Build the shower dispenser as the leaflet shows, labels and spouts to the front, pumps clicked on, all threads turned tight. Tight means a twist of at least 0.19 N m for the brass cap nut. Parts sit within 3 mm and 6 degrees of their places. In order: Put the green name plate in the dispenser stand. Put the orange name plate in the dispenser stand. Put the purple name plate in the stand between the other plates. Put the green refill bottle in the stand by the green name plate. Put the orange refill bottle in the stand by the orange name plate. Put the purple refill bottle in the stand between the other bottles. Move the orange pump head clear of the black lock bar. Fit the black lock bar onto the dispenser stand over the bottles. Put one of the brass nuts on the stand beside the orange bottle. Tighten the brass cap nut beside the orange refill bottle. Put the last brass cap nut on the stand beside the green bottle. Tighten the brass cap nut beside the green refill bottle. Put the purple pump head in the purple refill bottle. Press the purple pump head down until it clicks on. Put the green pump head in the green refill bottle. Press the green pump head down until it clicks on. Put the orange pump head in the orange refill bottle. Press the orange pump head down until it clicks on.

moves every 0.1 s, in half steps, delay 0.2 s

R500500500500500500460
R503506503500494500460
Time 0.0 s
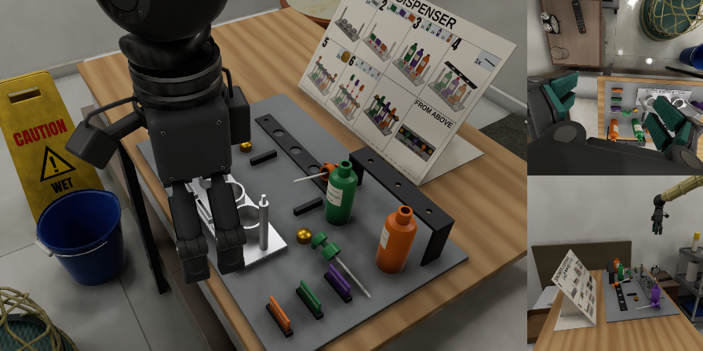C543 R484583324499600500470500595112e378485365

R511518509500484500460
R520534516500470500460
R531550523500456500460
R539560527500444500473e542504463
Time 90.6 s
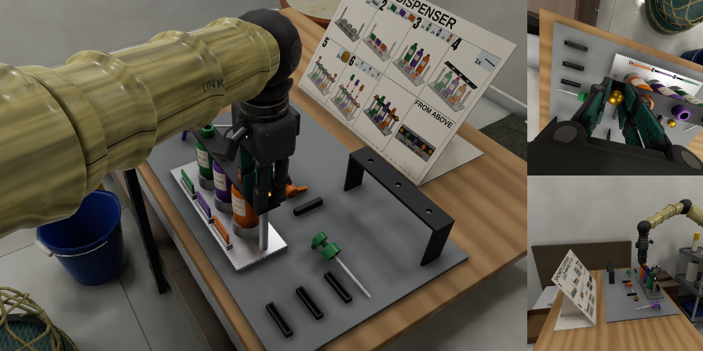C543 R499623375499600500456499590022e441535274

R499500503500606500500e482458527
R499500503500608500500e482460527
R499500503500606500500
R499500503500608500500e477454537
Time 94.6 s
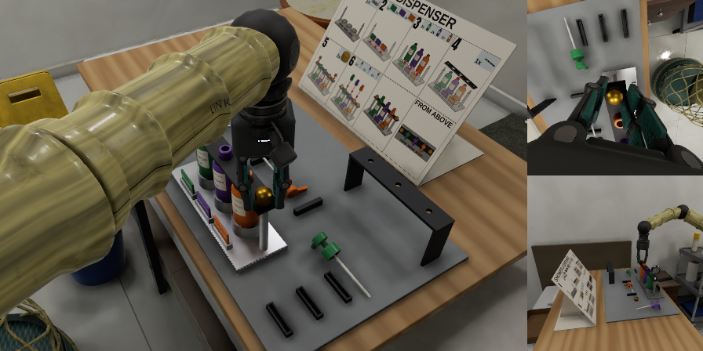C543 R499623375500600500402500482034e445546268

R498500501500394500500
R499500503500398500500e509526497
R499500503500398500500
R500500500500398500500e507522496
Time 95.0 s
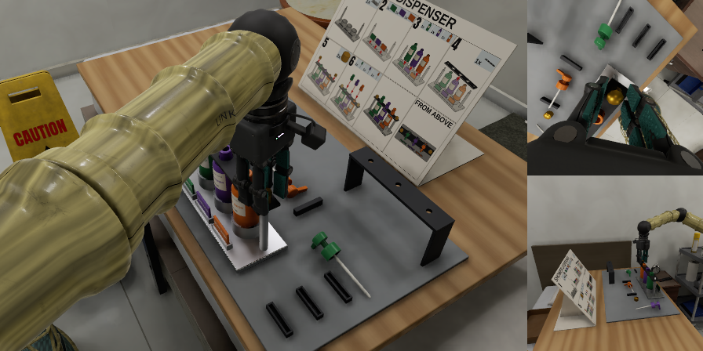C543 R499623375500600500444500417034e447552266

R500500500500398500500
R498500501500400500500e507522496
R498500501500398500500
R500500500500398500478e505520496
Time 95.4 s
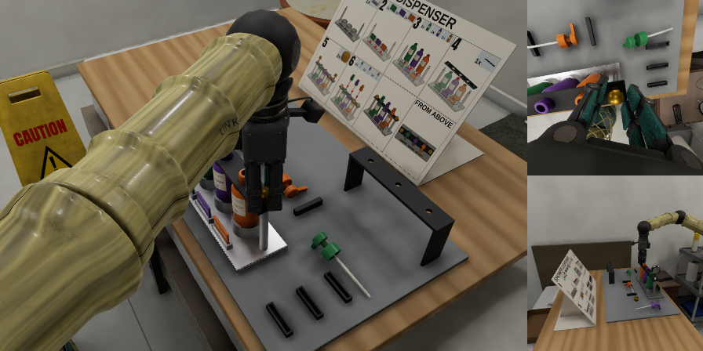C543 R499623375500600500518500402034e449557265

R500498500500428500500
R499500503500468500500
R499500503
R499500503500502500500
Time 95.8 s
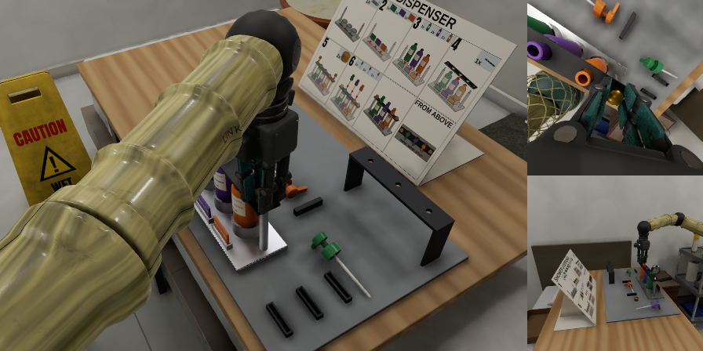C543 R499623375500600500576501435023e450561265

R499500503500532500500e501498502
R499500503500572500500
R499500503500596500500e495482504
R499500503500602500500
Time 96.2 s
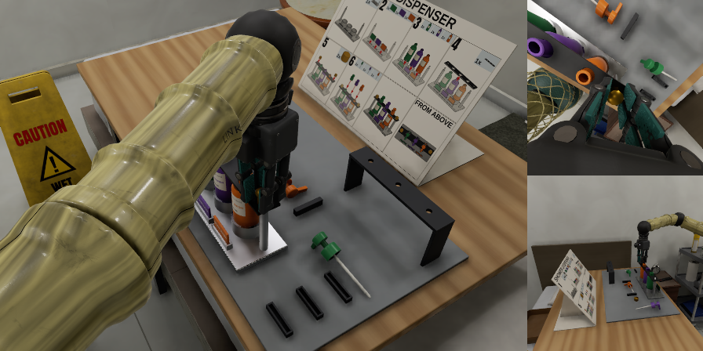C543 R499623375500600500571501430023e450561265

R499500503500602500500e495482504
R499500503500604500500
R499500503500604500500e494480506
R499500503500602500500
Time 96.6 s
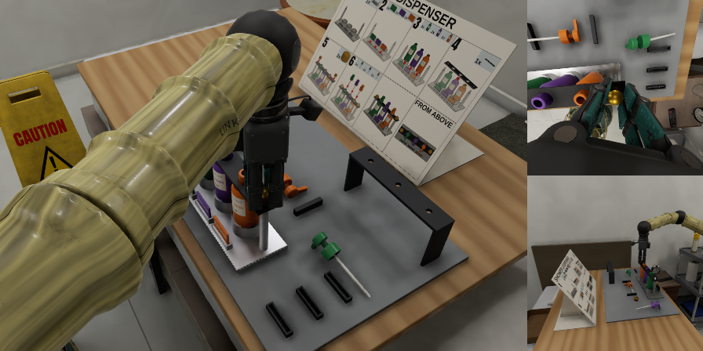C543 R499623375500600500507500400023e448556266

R498500501500604500500e494480506
R498500501500604500500
R498500501500608500500e492474509
R499500503500608500500
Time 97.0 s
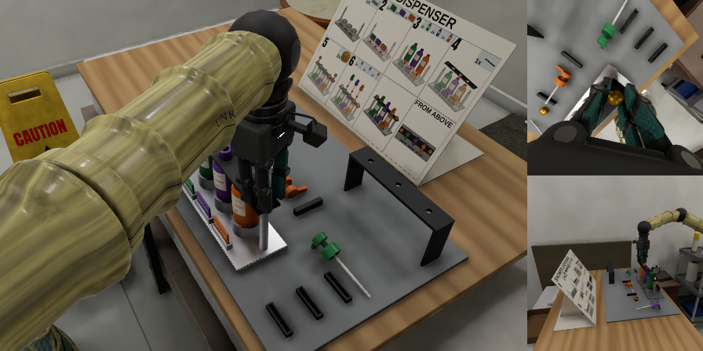C543 R499623375500600500435500424023e447552267

R499500503500608500500e492474509
R498500501500608500500
R498500501500606500500e490474509
R498500501500608500500
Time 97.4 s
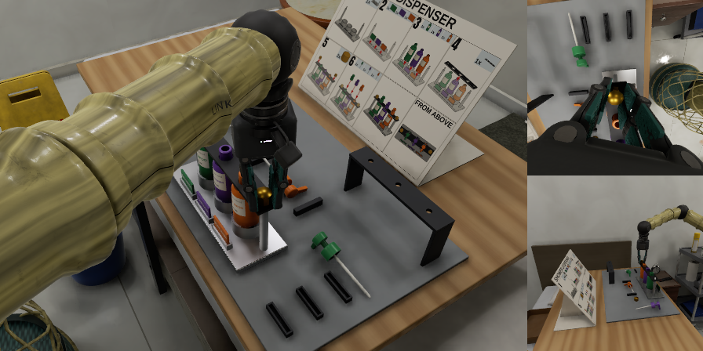C543 R499624375500600500400500495023e445546269

R498500501500608500500e488468515
R498500501500608500500
R498500501500608500500e487466517
R498500501500608500500
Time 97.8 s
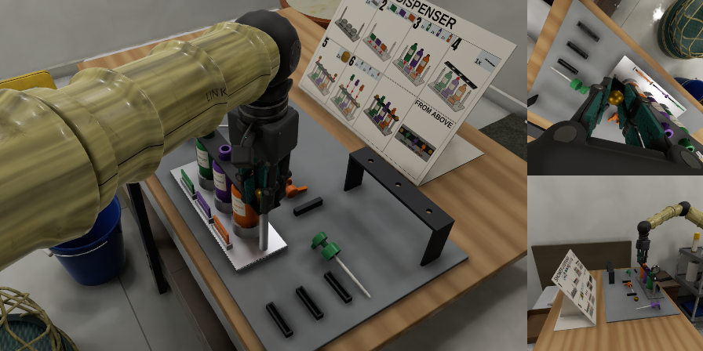C543 R499624375500600500427500568023e443539271

R499500503500608500500e484464520
R499500503500606500500
R499500503500608500500e483460525
R499500503500608500500
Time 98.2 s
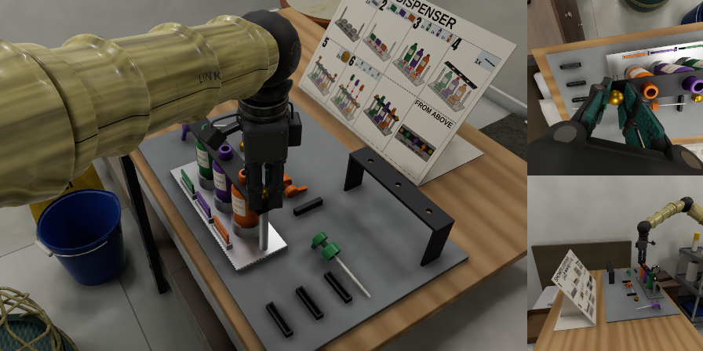C543 R499624375500600500499500600023e439531276

R499498503500608500500e478456530
R499498503500608500500
R499498503500608500500e475456540
R499498503500608500500
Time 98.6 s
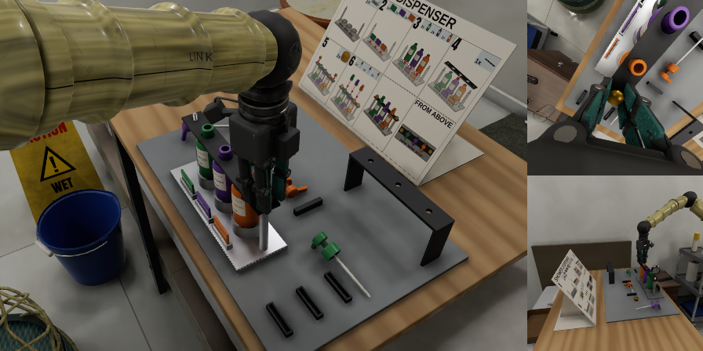C543 R499624375499600500571501570023e435522282

R499498503500606500500e471454547
R499498503499606498500e473454551
R499498503499592498500
R499498503499550498500
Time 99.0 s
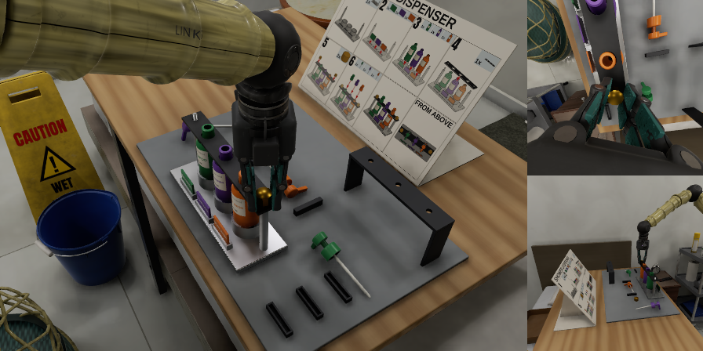C543 R499624374499600500600501497023e430512292

hold
hold
R499498503500498500510
hold
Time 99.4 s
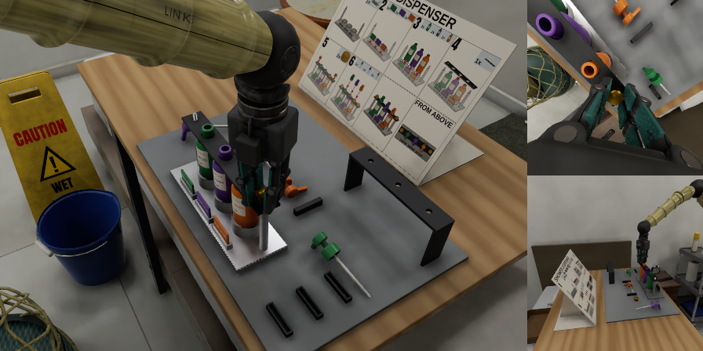C543 R499624374499600500590501456023e426507299

hold
R500500500499500498500
R500500500499498498500
R500500500500464500500e511518477
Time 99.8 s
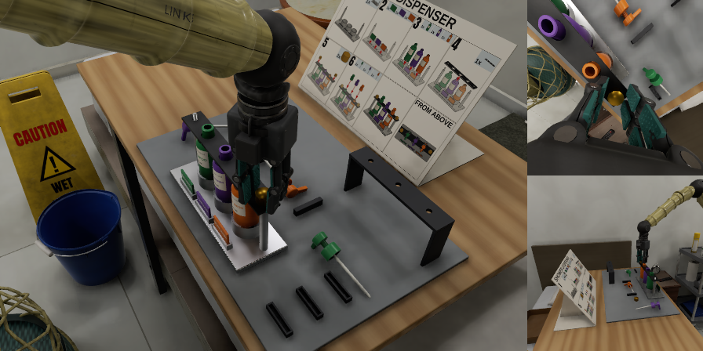C543 R498624375499600500590501456033e426507299

R498500501500420500500e526538451
R500502500500398500500e530548444
R500500500500394500500e529550448
R499500503500392500500e528550451
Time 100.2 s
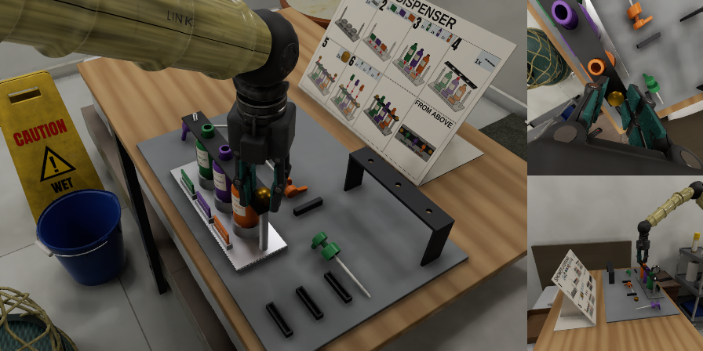C543 R498624375500600500599500484033e429510294

R500500500500392500500e525548456
R500500500500394500500e525548462
R500500500498394501500
R500500500500392500500e522544470
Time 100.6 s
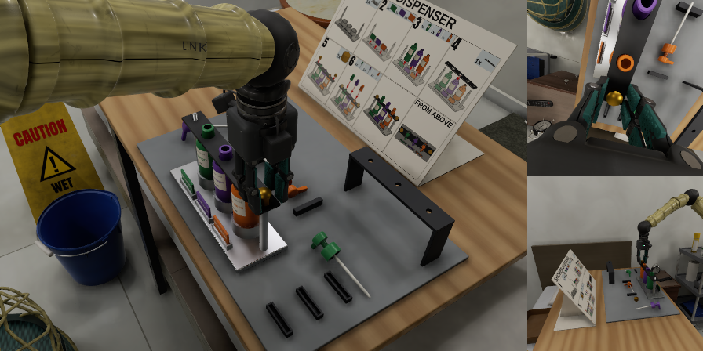C543 R498624375500600500580500560033e434521283

R498500501500392500500e521546468
R498502501500392500500
R500500500500394500500e516540478
R499500503500392500500
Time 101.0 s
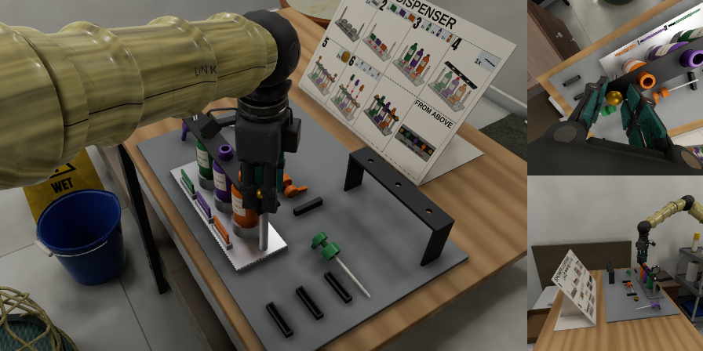C543 R498624375500600500512500599033e439530276

R498500501500392500500e515538482
R500500500500394500500e516536484
R500500500500392500500e514536485
R499500503500392500500
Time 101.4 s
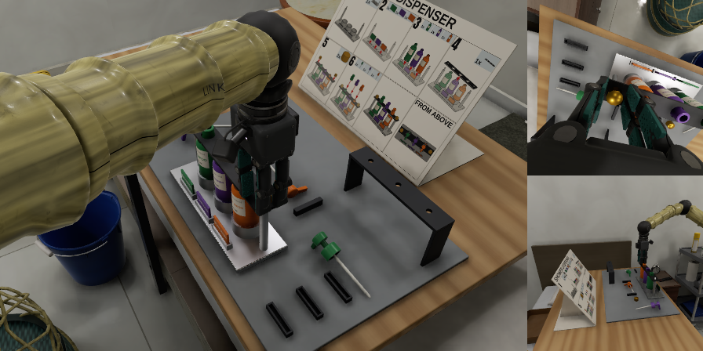C543 R498624375500600500437500578033e442538272

R499500503500392500500e511532490
R499500503500392500500
R500500500500392500500e511532488
R500500500500394500500
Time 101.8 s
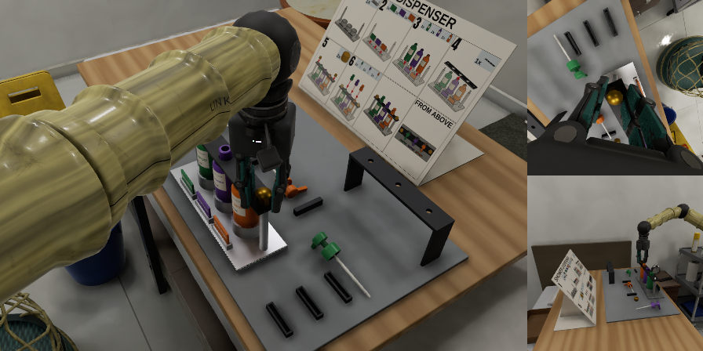C543 R498624375500600500400499508033e445545269

R500500500500398500500e508526491
R498500501500398500500
R498500501500398500500e508524493
R498500501500398500500
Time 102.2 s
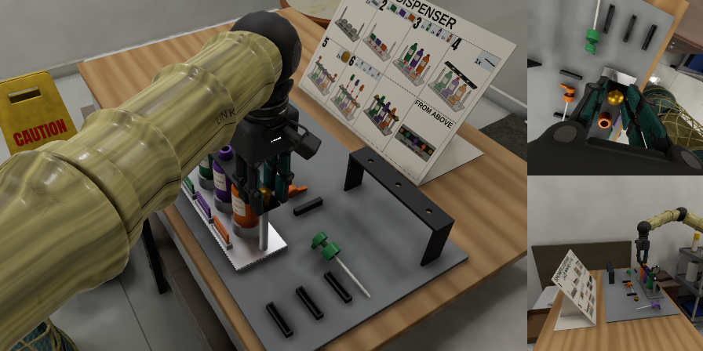C543 R499624375499600500424500435033e447551267

R501500502500396500500e506524494
R501500502500398500500
R500500500500398500500e506524494
R498498501500398500500
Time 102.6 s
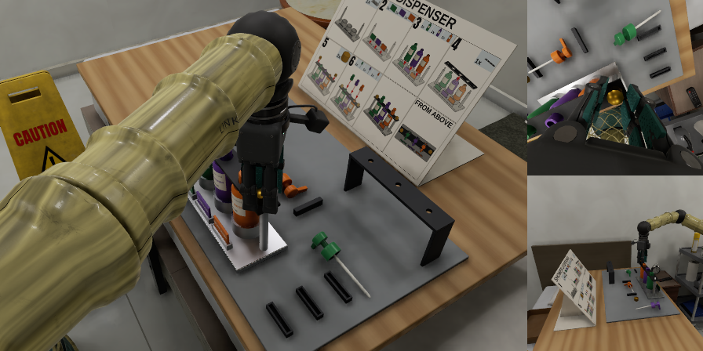C543 R499624375499600500491500400033e448556266

R498500501500398500500e507522496
R500500500500414500478
R500500500500452500500
hold
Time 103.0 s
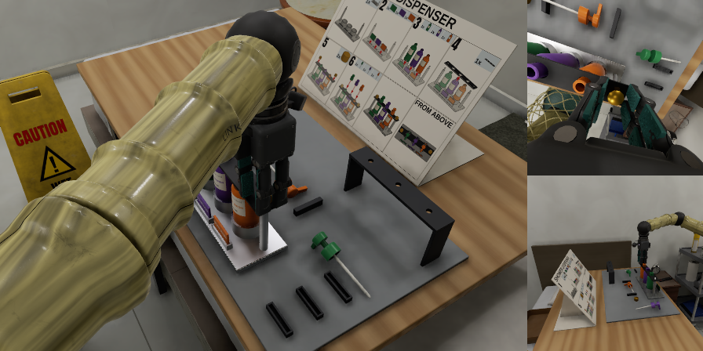C543 R498624375500600500562500422033e450561265

R499498503
hold
hold
hold
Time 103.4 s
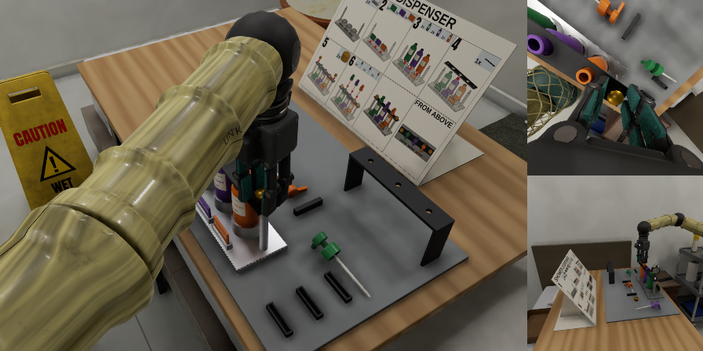C543 R499624375500600500577500437033e450562265

hold
R498500501500516500500
R498500501500554500500e498494501
R499500503500588500500
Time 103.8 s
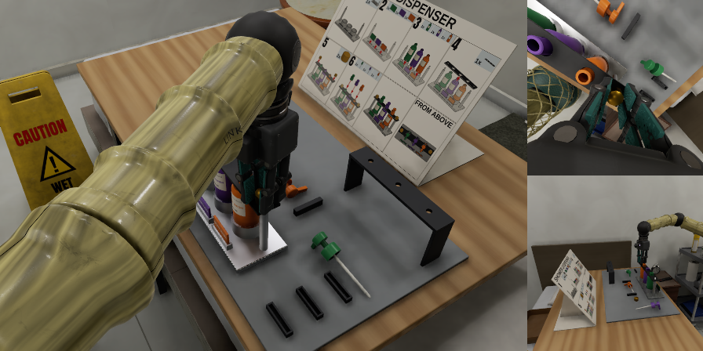C543 R499624375500600500577500437023e450561265

R499500503500600500500e495482504
R499500503500602500500
R498500501500602500500e494484502
R498500501500602500500
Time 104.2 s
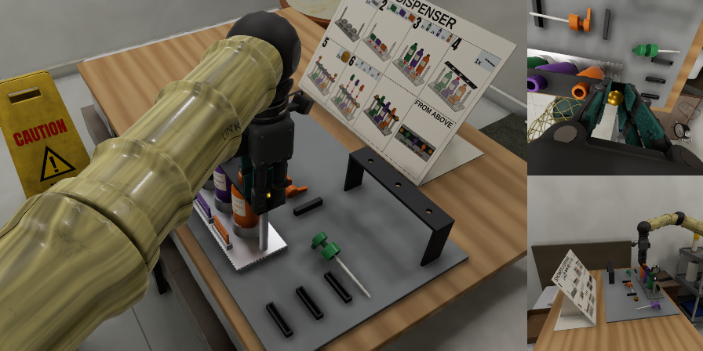C543 R499624375500600500532500405023e449559265

R498500501500604500500e493478504
R499500503500602500500
R499500503500602500500e494478506
R499500503500602500500
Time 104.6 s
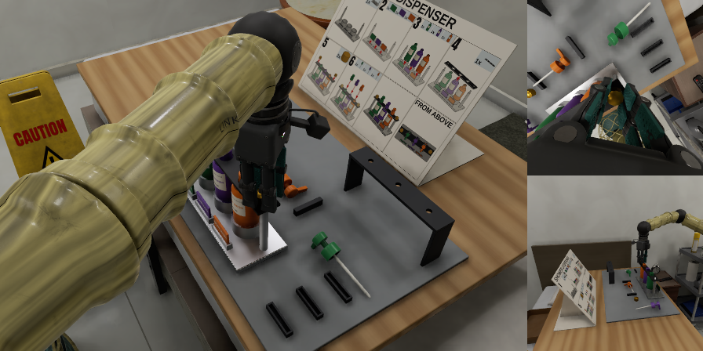C543 R499624375499600500457500410023e448554266

R499498503500604500500e492478507
R499498503500606500500
R499498503500608500500e490474509
R499498503500608500500
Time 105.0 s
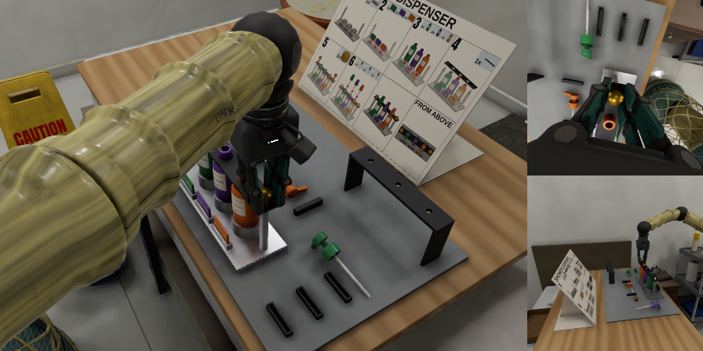C543 R499624375499600500406499465023e446549268

R499498503500608500500e491472511
R499498503500608500500
R499498503500608500500e488468515
R499498503500606500500
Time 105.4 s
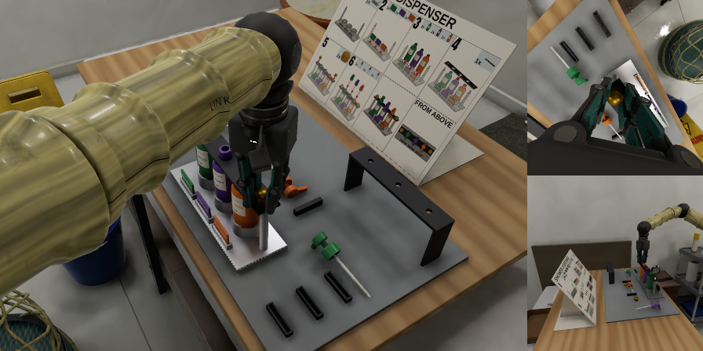C543 R499624375499600500410499543022e444543270

R499498503500608500500e487466517
R499498503500608500500
R499498503500608500500e486464521
R499498503500608500500
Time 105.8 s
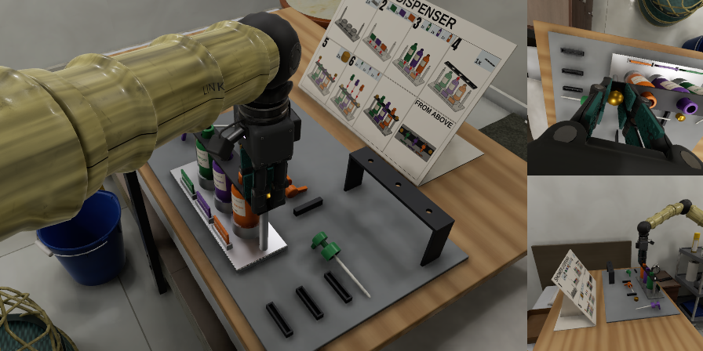C543 R499624375500600500469500595022e441535273

R499498503500608500500e482460527
R499498503500606500500
R499498503500606500500e480456534
R499498503500608500500e480458534
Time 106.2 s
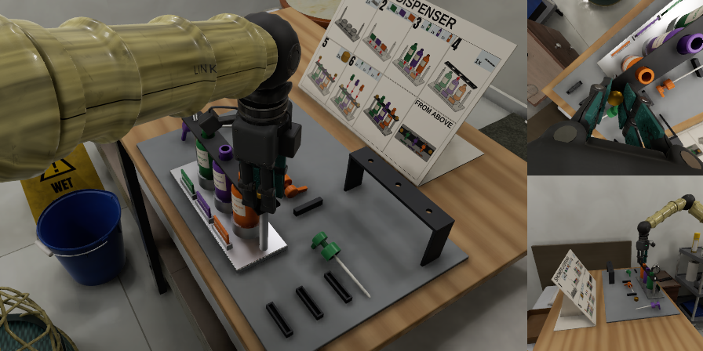C543 R499624375500600500547500588022e437527279

R499498503500608500500
R499498503500608500500e473452547
R499498503500608500500e474454549
R499498503500606500500
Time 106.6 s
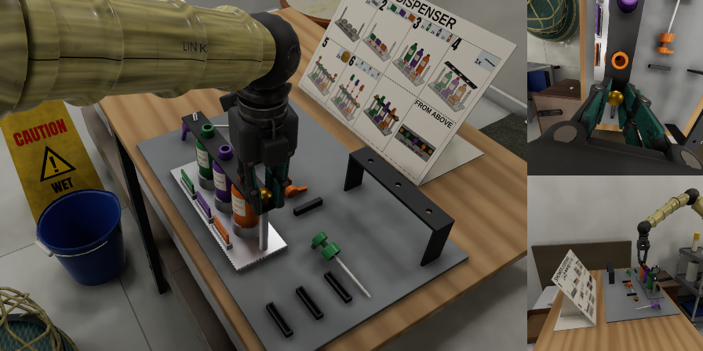C543 R499624375500600500596500527022e433517287

R499496503500570500500e479468539
R499496503500528500500
hold
hold
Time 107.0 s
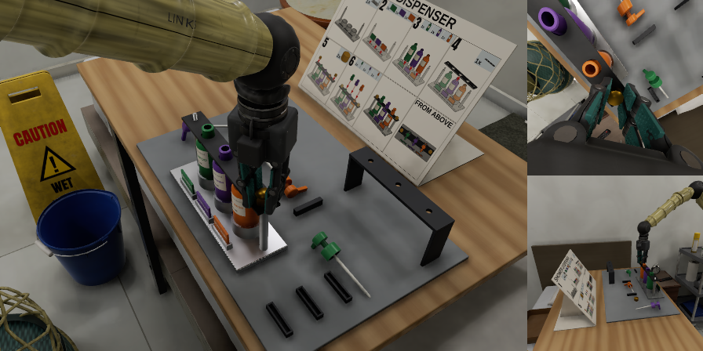C543 R499624375500600500591500458022e427508297

hold
R499496503500500500511
hold
hold
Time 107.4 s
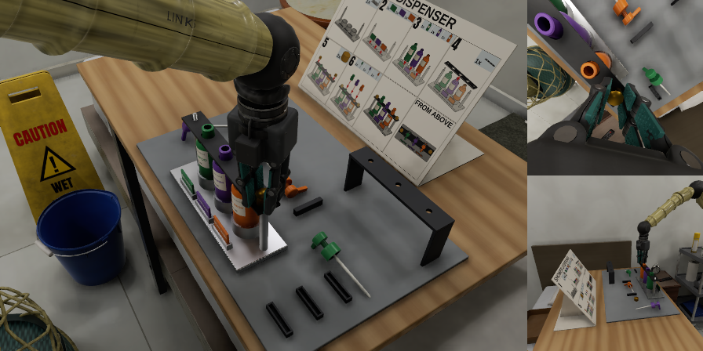C543 R499624375500600500590500456022e427508297

hold
R500502500500496500500
R500500500500462500500e513518477
R498500501500418500500e525538454
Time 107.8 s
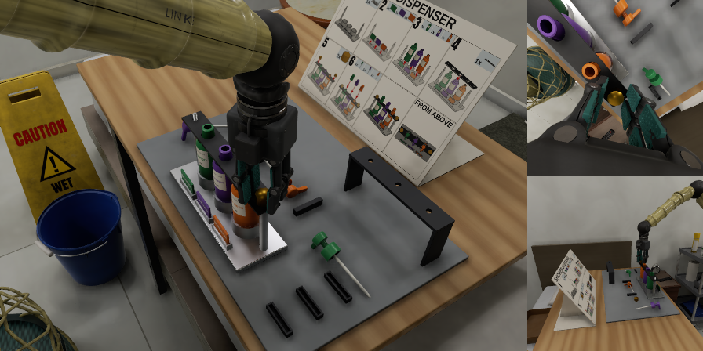C543 R499624375500600500590500456034e427508297

R499502498500394500500e529548446
R499502498500390500500e529552448
R501500502500390500500e529552453
R501500502500388500500e526550458
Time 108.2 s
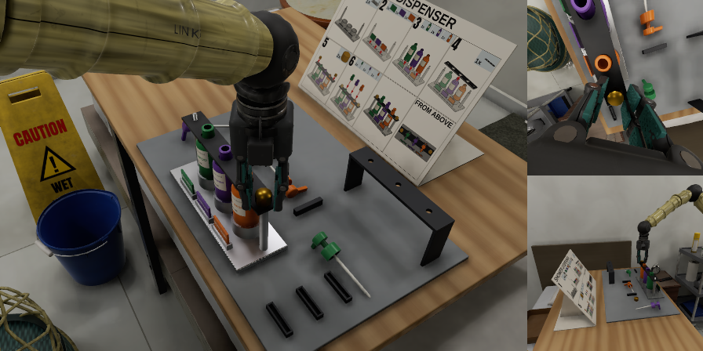C543 R498624375500600500600500505034e431514289

R500500500500390500500e523548463
R498500501500388500500e522546465
R498500501500390500500e520544472
R498500501500390500500e519544475
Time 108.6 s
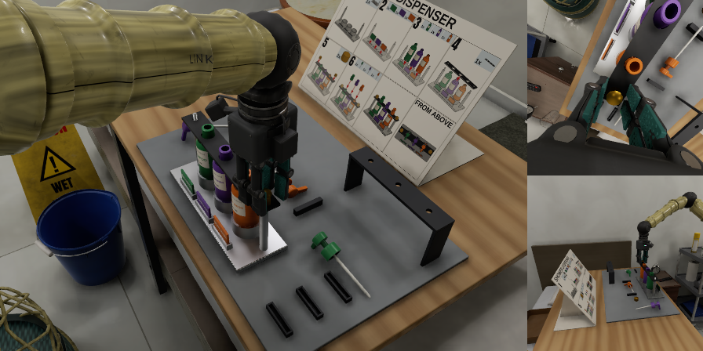C543 R499624375500600500563500578034e437525280

R500500500500390500500
R500502500500392500500e517538482
R499500503500394500500e517538482
R499500503499394498500
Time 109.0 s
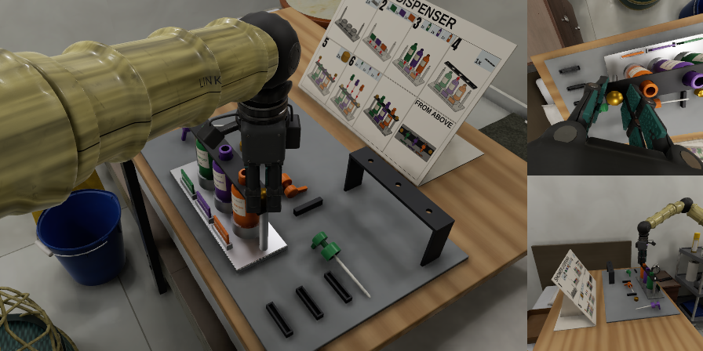C543 R499624375499600500486500599034e441534274

R500500500500396500500e512534485
R498500501500394500500
R500502500500394500500e513534487
R500500500500394500500
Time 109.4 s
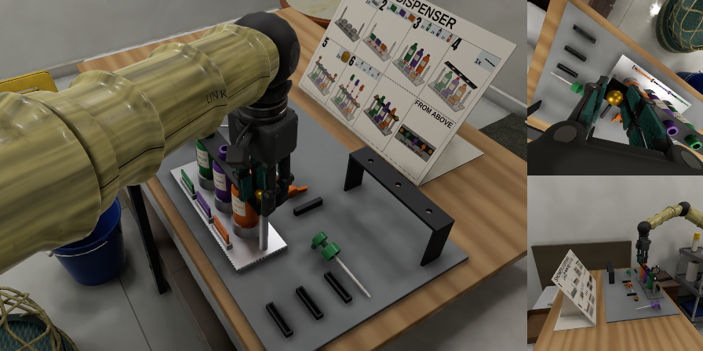C543 R498624375500600500419500559034e444542270

R498500501500394500500e510528491
R499498503500394500500e510530492
R499500503500394500500
R500500500500394500500e508526493
